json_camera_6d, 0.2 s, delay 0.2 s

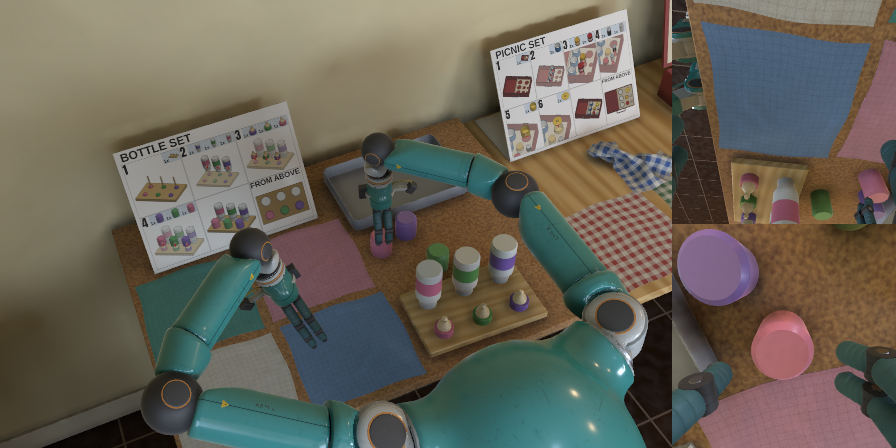R 103 4 1794, 6 68 73, 10 72 -69, 69, tips 0 -44 146, 12 43 147, -12 42 147. L -68 169 1509, 33 54 77, -43 -64 64, 126, tips 0 75 145, 12 -74 147, -12 -74 147. Base. Camera 1405, -6 -68 -73
{"right": {"position": [0.103, 0.004, 1.794], "rotation": [0.992, -0.120, 0.025, 0.104, 0.720, -0.686], "gripper": 0.069, "thumb": [0.000, -0.044, 0.146], "index": [0.012, 0.043, 0.147], "middle": [-0.012, 0.042, 0.147]}, "left": {"position": [-0.068, 0.169, 1.509], "rotation": [-0.842, 0.539, -0.018, -0.425, -0.642, 0.638], "gripper": 0.126, "thumb": [0.000, 0.075, 0.145], "index": [0.012, -0.074, 0.147], "middle": [-0.012, -0.074, 0.147]}, "base": [0.000, 0.000, 0.000]}

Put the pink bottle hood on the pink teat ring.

{"right": {"position": [0.105, 0.027, 1.820], "rotation": [0.993, -0.120, 0.025, 0.104, 0.720, -0.686], "gripper": 0.063, "thumb": [0.000, -0.041, 0.145], "index": [0.012, 0.039, 0.147], "middle": [-0.012, 0.039, 0.147]}, "left": {"position": [-0.068, 0.169, 1.509], "rotation": [-0.842, 0.539, -0.018, -0.425, -0.642, 0.638], "gripper": 0.126, "thumb": [0.000, 0.075, 0.145], "index": [0.012, -0.074, 0.147], "middle": [-0.012, -0.074, 0.147]}, "base": [0.000, 0.000, 0.000]}
